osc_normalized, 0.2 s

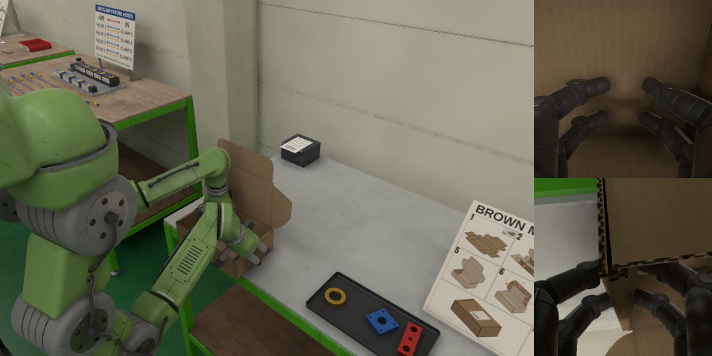R 511 -105 845, 56 9 -82, -1 99 11, 17, tips 18 -14 144, 18 19 145, -18 15 144, -18 -11 144. L 531 53 816, 4 1 -100, -1 100 1, 27, tips 19 24 145, 18 -19 144, -18 -21 145, -18 23 146. Base. Camera -73 -672 1614, 63 56 -54, 67 -75 0

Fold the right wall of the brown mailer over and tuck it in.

[0.000, 0.000, 0.000, 0.000, 0.000, 0.000, 1.00, 0.000, 0.009, -0.006, 0.000, -0.015, -0.016, 0.000, -0.017, -0.013, 0.000, 0.016, -0.016, 0.000, 0.000, 0.000, 0.000, 0.000, 0.000, 0.43, 0.000, 0.000, 0.000, 0.000, 0.000, 0.000, 0.000, 0.000, 0.000, 0.000, 0.000, 0.000, 0.000, 0.000, 0.000]
